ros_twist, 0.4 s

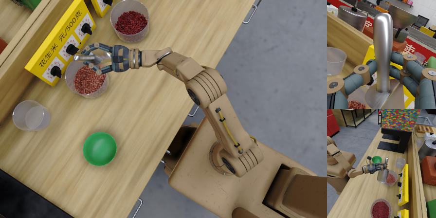R 574 -17 1119, 86 52 2, 46 -78 43, 10, tips 0 -10 119, 10 15 122, -10 12 121. Camera 236 118 1842, 9 -16 -98, -86 -51 0

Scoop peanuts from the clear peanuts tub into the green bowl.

twist: {linear: {x: 0.114, y: 0.092, z: 0.009}, angular: {x: 0.64, y: -0.11, z: -0.27}}
gripper: {position: 0.000}
thumb: {thumb_x: 0.000, thumb_y: 0.000, thumb_z: 0.000}
index: {index_x: 0.000, index_y: 0.000, index_z: 0.000}
middle: {middle_x: 0.000, middle_y: 0.000, middle_z: 0.000}
